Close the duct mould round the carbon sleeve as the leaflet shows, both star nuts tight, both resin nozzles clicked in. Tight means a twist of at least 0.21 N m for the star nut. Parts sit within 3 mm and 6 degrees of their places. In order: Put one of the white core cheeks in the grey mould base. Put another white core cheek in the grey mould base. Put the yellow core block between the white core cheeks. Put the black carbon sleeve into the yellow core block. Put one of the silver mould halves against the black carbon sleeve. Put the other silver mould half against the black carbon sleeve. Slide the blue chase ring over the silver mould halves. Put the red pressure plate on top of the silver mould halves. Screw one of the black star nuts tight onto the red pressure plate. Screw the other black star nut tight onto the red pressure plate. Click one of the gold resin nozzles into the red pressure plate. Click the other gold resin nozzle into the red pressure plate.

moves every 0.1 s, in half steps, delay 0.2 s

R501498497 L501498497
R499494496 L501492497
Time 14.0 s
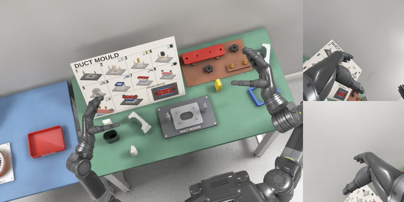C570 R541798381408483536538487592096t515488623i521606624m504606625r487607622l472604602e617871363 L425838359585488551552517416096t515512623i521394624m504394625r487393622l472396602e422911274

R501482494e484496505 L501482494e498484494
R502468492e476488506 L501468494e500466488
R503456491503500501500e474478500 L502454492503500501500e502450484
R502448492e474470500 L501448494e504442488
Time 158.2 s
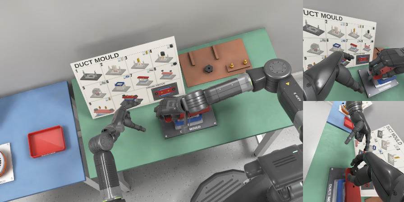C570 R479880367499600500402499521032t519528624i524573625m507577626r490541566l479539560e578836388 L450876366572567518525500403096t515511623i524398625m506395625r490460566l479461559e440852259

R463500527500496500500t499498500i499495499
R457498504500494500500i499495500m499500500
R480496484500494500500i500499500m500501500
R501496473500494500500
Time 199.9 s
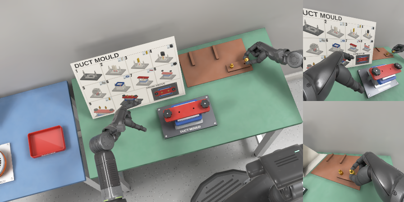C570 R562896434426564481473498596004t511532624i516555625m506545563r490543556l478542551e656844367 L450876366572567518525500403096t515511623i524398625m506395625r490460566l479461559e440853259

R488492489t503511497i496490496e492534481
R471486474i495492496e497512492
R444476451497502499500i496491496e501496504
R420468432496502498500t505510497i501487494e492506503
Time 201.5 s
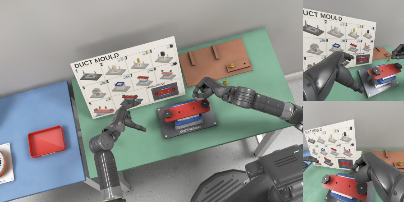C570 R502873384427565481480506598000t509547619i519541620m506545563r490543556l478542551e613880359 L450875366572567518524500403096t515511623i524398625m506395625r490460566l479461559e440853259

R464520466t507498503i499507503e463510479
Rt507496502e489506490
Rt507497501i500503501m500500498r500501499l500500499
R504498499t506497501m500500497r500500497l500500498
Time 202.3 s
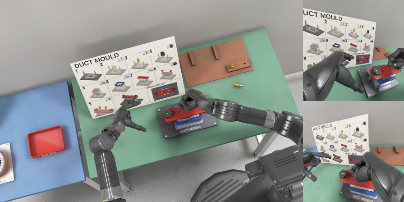C570 R490873374427566480481508598000t508546621i519544623m506543572r490540563l479539557e596883355 L450876366572567518524500403096t515511623i524398625m506395625r490460566l479461559e440853259

R552464518506512501500t503474502i499529504m500500504l500500502
R595488536508516502500t503478501i498524501e578502502
R630512549510520501500t501488500i498516499r500500502l500500502e622502493
R637520554510522501500i498506498e638496484
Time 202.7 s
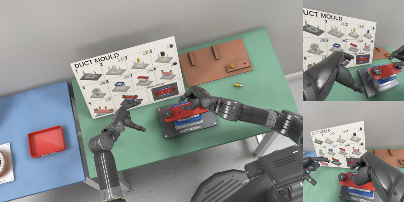C570 R495868376426566487487505599012t512527624i518565628m506543573r490540564l479539558e596882356 L449876366572567518525500403096t515511623i524398625m506395625r490460566l479461559e440853259

R637526554510520501500e643486474
R635526553510520501500t501500500i499499499e643476467
R635526553510520501500e643464460
R636526552510522501500e639450453
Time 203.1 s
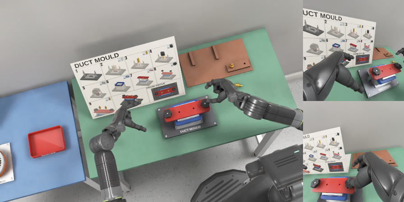C570 R521872388425566501501498600025t513519624i516574626m506543574r490540566l479539560e622881353 L450876366572567518525500403096t515511623i524398625m506395625r490460566l479461559e440853259

R635528553509522499500t501501501i499499500
R631532551509522499500
R609558543509520499500
R583588532509518499500
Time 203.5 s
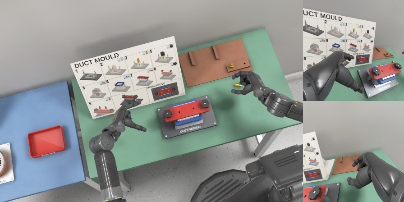C570 R548877399426566516515492599024t514520624i515574626m506543574r490540566l479539560e649872345 L450875366572567518525500403096t515511623i524398625m506395625r490460566l479461559e440853259

R547598517509514499500e500528419
R518584505506510498500e480534439
R502558499e478528462
R499534498500504500500e482520476
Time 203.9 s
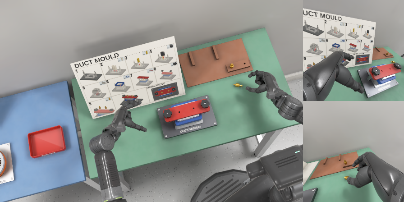C570 R562893405429565528525486596023t514520625i515573626m506543574r490540566l479539560e659870329 L450875366572567518525500403096t515511623i524398625m506395625r490460566l479461559e440853259

R500516500e491510489
R500508500500502500500e494506494
Re496502498
hold
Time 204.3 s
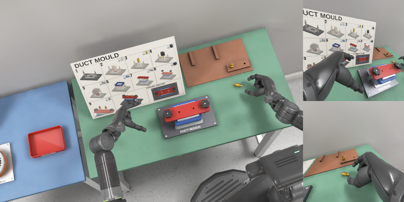C570 R562900405430565529527486595023t514520625i515573626m506543574r490540566l479539560e655874324 L450875366572567518525500403096t515511623i524398625m506395625r490460566l479461559e440853259

hold
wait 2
R499500503
hold
hold
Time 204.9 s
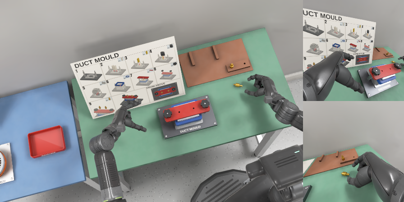C570 R562900405430565530527486595023t514520625i515573626m506543574r490540566l479539560e655875323 L450875366572567518525500403096t515511623i524398625m506395625r490460566l479461559e440853259

hold
R491508504t501505500i500493500
R479518509503500501500
R470524512t500505500i500493500
R470526512t500505500i500493500
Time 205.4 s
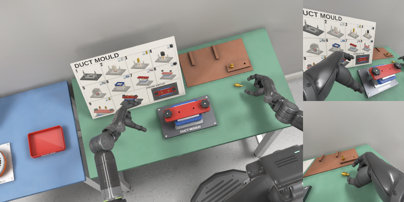C570 R562901406430565530527486595022t515521625i515572626m506543574r490540566l479539560e654875324 L450875366572567518525500403096t515511623i524398625m506395625r490460566l479461559e440853259

R470524512501500502500t500505500i500493500
R476522511t500505500i501493500
R483514506t500505500i501493500
R491508504t500505500i501493500
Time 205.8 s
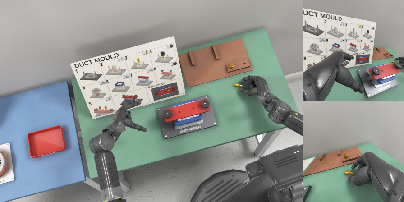C570 R556906408429564531527484595011t515528625i515563626m506543574r490540566l479539560e647880324 L450875366572567518525500403096t515511623i524398625m506395625r490460566l479461559e440853259

Rt499502500
Rt498506498i501490496m500500499r500500499l500500499
Rt499513495i503483493m500500497r500500497l500500497
Rt500519493i504478490l501500497
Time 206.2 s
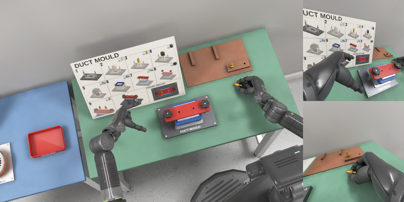C570 R553907409429563531527484595004t517532625i516559627m506543574r490540566l479539560e644882324 L450875366572567518524500403096t515511623i524398625m506395625r490460566l479461559e440853259

Ri504480491m500500497r500500497
Rt499520493i503479491m500500497r500500497l501501497
Rm500500497
Rm500500497r500500497
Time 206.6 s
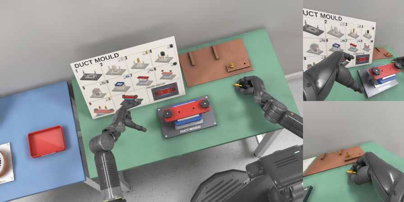C570 R553907409429563531527484595002t517532624i517556626m506543571r490540563l479539557e644882324 L450875366572567518525500403096t515511623i524398625m506395625r490460566l479461559e440853259

R501500502t500519493m500500497r500501497l500500498
R503500501e507494507
R503494501t502519494m500500497r500501497l500500498e509494511
R503488501e508494509
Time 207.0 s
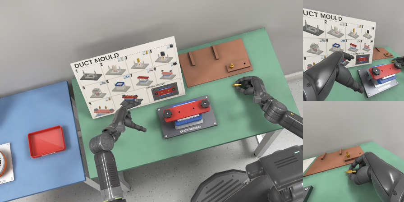C570 R553907409429563531527485595001t516533624i523555626m506543568r490540560l479540554e644882324 L450875366572567518525500403096t515511623i524398625m506395625r490460566l479461559e440853259

R503480501t505517494i497483492m500500497r500501498l500501498e507496507
R500474500t507511497i496489496m500501498
R500472500t507509498i496491497r499501499l500501499
R500474500i497491497m500501499r499501499l500501499
